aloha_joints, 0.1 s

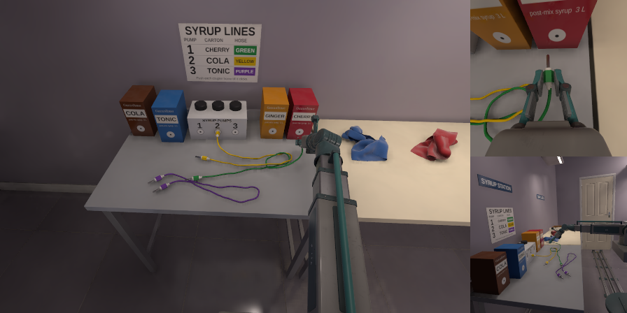R joints 12 92 79 45 21 -48 158, 787 -98 887, 74 11 -67, 7 -99 -9, 19. Torso joints 530. Base. Head 2 44. Camera 37 173 1523, 71 3 -70, 4 -100 0
[0.211, 1.603, 0.079, 0.045, 0.358, -0.831, 2.766, 0.20, 0.530, 0.000, 0.000, 0.000, 0.036, 0.773]

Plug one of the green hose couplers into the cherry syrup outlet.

[0.203, 1.594, 0.089, 0.056, 0.298, -0.802, 2.851, 0.00, 0.530, 0.000, 0.000, 0.000, 0.037, 0.773]
